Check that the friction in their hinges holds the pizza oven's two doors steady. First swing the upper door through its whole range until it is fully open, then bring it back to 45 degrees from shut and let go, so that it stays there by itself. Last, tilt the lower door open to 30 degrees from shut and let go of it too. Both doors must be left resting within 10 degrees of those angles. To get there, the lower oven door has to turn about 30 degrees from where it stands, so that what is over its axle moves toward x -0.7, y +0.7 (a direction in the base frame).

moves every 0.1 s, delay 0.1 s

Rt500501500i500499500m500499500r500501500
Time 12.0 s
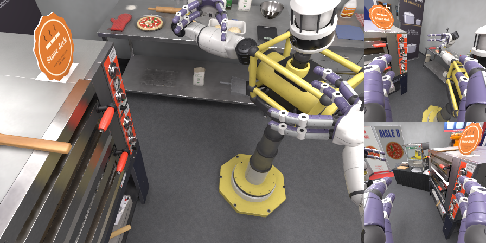C550 R520656523466520408407504536202t529383735i529616735m471616735r471384735e499729658 L592643396438520576575485565202t530617735i529383734m471383734r471617734e673738306

R499503493502500502500t500512500i500488500m500488500r500512500
R497507482504501505500
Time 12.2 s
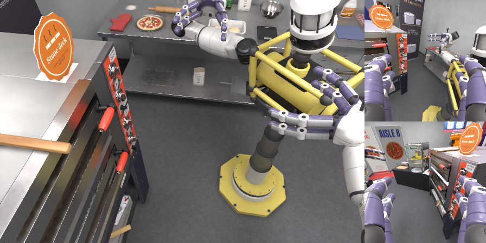C550 R520656523466521408407504536202t529385735i529615735m471615735r471385735e499729658 L592643396438520576575485565202t530617735i529383734m471383734r471617734e673738306

R497508478505501507500t500510499i500489499m500489499r500511499e519476520 Le500500500
R498506482504501506500t500506499i500490499m500490499r500510499e506484506
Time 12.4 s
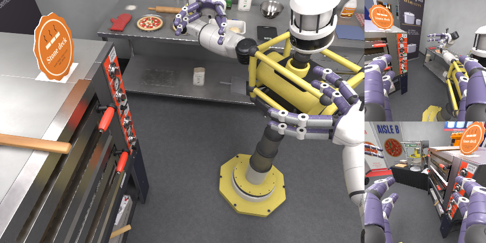C550 R518658518464523410407499537184t529395735i529605735m471605735r471395735e503725662 L592643396438520576575485565202t530617735i529383734m471383734r471617734e673738306

R497505485502500505500t500505500i500489500m500489500r500511500e488493486
R496505483502500504500t500506500i500488500m500488500r500512500e480496479
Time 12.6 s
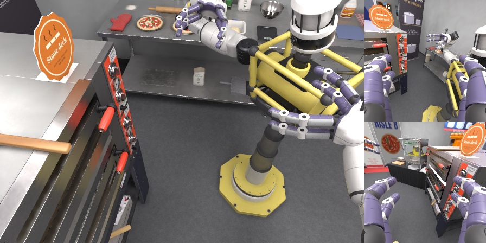C550 R518659516462524411408494538173t529399734i529598734m471598734r471402734e506720665 L592643396438520576575485565202t530617735i529383734m471383734r471617734e673738306

R497505483503500504500t500508500i500488500m500488500r500512500
R498505485503500505500t500508500i500488500m500488500r500512500
